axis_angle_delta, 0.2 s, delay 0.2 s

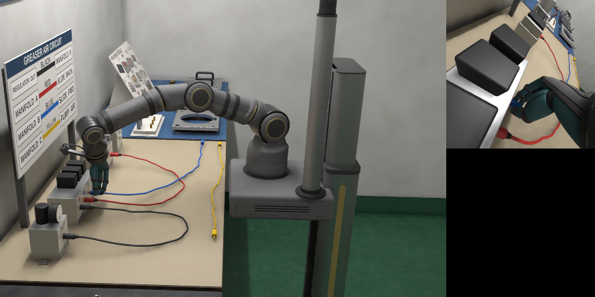R 561 166 870, 8 25 -97, -22 -94 -26, 8, tips 13 31 103, 19 51 105, 6 51 105. Base. Camera 195 1597 1558, 0 -94 -35, -100 -1 3

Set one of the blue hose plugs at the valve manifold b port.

position: 1.1 0.4 0.2; rotation: 0.20 -0.95 0.23 0.3; gripper: 0.0; thumb: 0.4 2.3 -1.1; index: -0.3 -1.6 -0.7; middle: -0.1 -1.1 -0.5
base: 0.0 0.0 0.0
